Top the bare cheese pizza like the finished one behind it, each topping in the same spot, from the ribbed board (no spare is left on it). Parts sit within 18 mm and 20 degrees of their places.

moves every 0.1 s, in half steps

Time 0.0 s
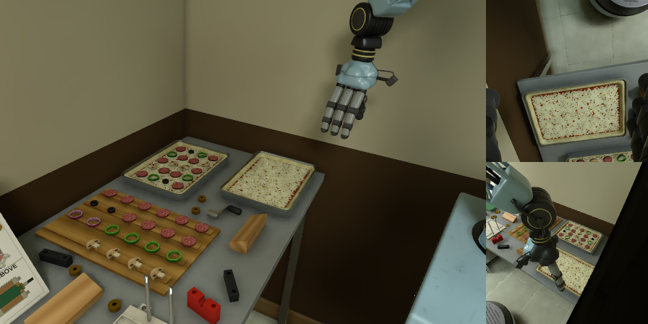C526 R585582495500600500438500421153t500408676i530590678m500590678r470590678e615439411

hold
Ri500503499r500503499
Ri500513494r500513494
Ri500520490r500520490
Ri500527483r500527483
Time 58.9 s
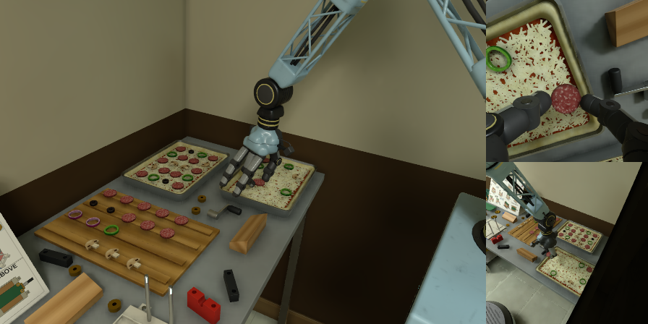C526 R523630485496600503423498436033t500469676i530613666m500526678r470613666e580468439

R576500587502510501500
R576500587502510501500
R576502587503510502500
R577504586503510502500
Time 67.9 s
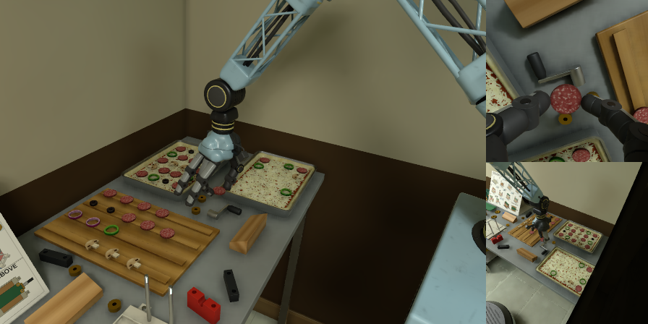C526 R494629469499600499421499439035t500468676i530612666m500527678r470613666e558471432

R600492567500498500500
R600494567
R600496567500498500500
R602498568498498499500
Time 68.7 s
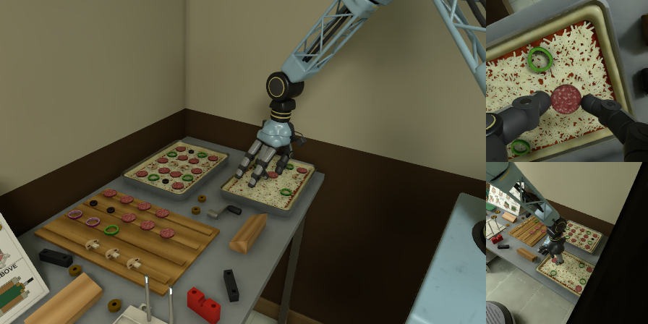C526 R537629498498600498423497436035t500469675i530612666m500526678r470613667e588471444

R593520563500498500500e561524530
R585528556500498500500e554528527
R568532543e538530525
R544534528e523528521
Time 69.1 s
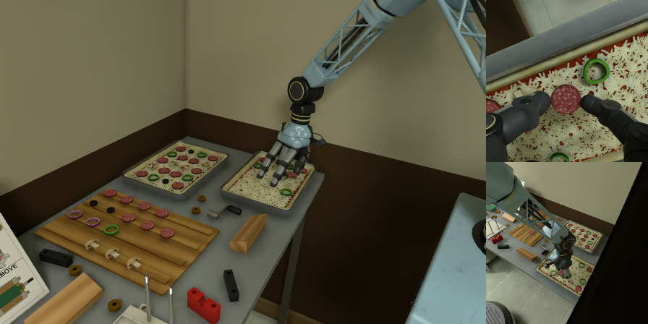C526 R553635509498600498424497436034t500469675i530612666m500526678r470613667e600477450

R521528515e508520514
Re500510507
R502502501500498500500
hold
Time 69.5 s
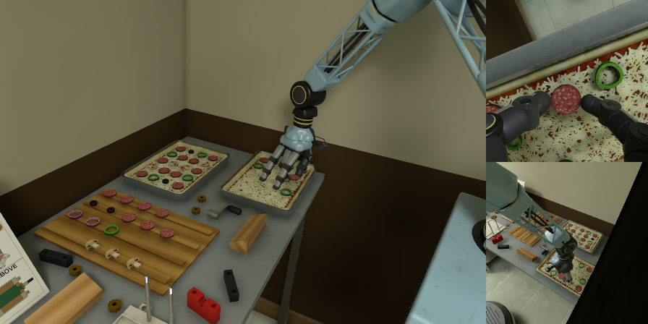C526 R554637510498600498424497435034t500469675i530612666m500526677r470613667e601480453

hold
hold
R499512497
R498524496502500501500t500501500
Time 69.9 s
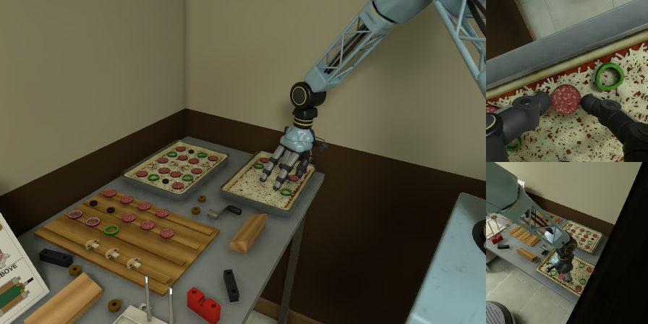C526 R554638510498600498424497435034t500469675i530612666m500526677r470613667e601480453

R499524497m500499500
R498514499t500499500m500501500
hold
R500504500t500499500m500501500
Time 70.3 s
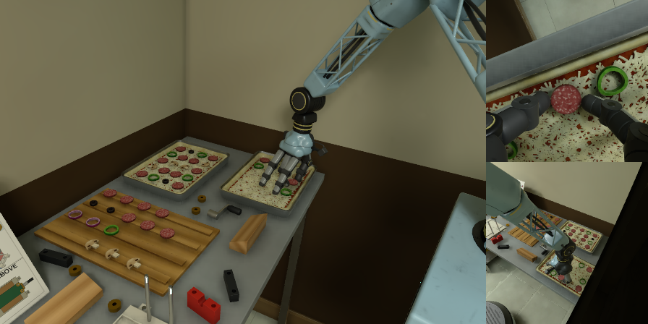C526 R554642510497600498424497435036t500468676i530612666m500527678r470613667e601482454

Rt500498500m500501500
Rt500496500m500503500
hold
Rt500498500i500503498m500504500r500503498
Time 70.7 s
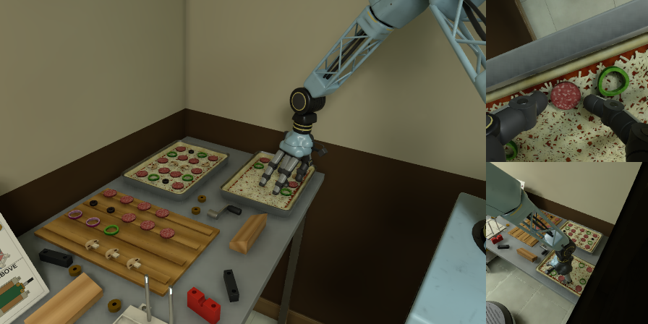C526 R554642510497600498424497435042t500465676i530612666m500530678r470613666e601482454

R498498499i500508495r500507494
R498486499i500509493r500508493
R495472497t500499500i500507494m500503500r500507494
R476464481500498500500t500498500i500505496r500506496
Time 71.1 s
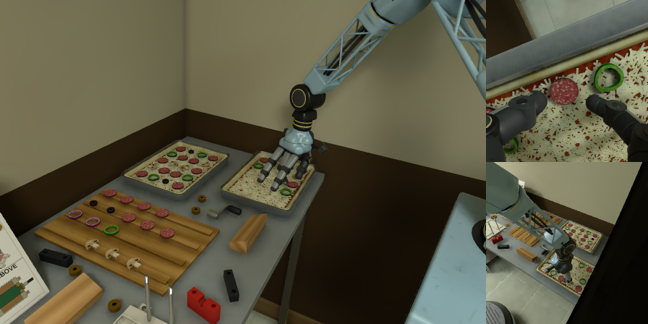C526 R554638509497600498424497435046t500464676i530622659m500533678r470622659e601481453

R451466461500494500500r500504497
R425474443501490498500i500502499
R414480434501488498500
R408486428498488499500
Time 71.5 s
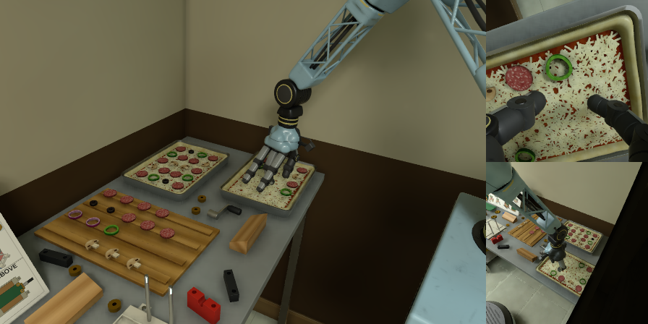C526 R539633497498600499429498430049t500463676i530623658m500534678r470623659e592474448

R408490428498488499500i500501499r500502498
R406492427500488500500i500502498
R406494427500488500500
R405496429500488500500
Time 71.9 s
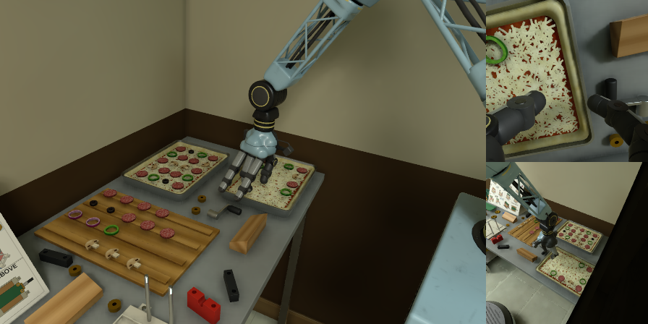C526 R522632484499600499434498425049t500463676i530623659m500535678r470623659e580472442

R407498430500488500500
R406500427500488500500
R406498427500488500500
R408500428500488500500
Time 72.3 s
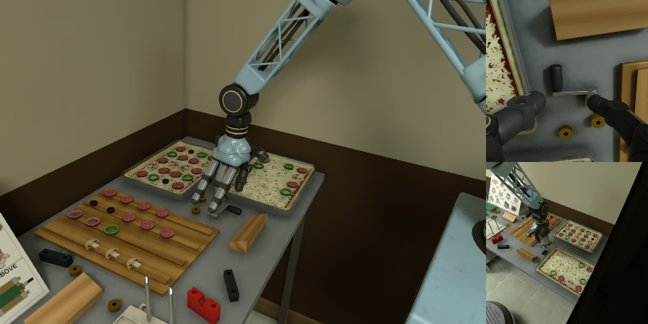C526 R501632468499600499442499419049t500463676i530623659m500535678r470623659e566471437

R408502428500488500500
R408504428500488500500
R406504427500488500500
R408508428500488500500
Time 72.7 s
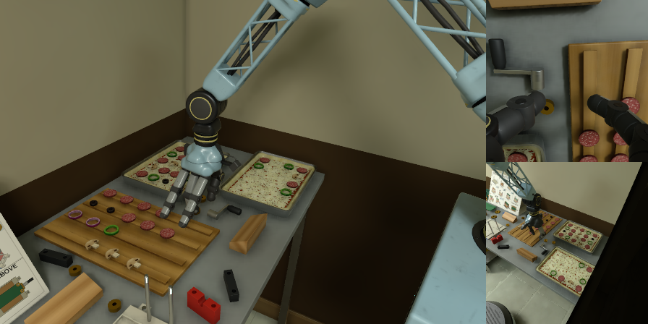C526 R482633453500600499449499414049t500463676i530623659m500535678r470623659e553473431

R409510429502488501500
R415512435502490501500
R425516443500490500500
R444520457500492500500
